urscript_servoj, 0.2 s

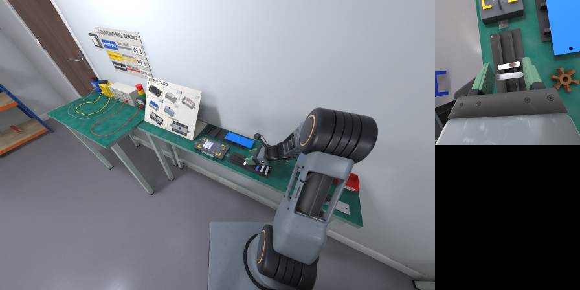R joints 19 28 122 71 50 41, 480 -2 63, 34 65 -68, 88 -47 -1, 54. Torso joints 441. Base. Camera 19 167 667, 67 1 -74, 1 -100 0
servoj([0.3323, 0.4851, 2.1345, 1.2438, 0.8670, 0.7119])
rq_move(108)
set_torso([0.441])
set_base([0.000, 0.000, 0.0000])

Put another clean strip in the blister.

servoj([0.2069, 0.4698, 2.0976, 1.2888, 0.8217, 0.8048])
rq_move(113)
set_base([0.000, 0.000, -0.0001])
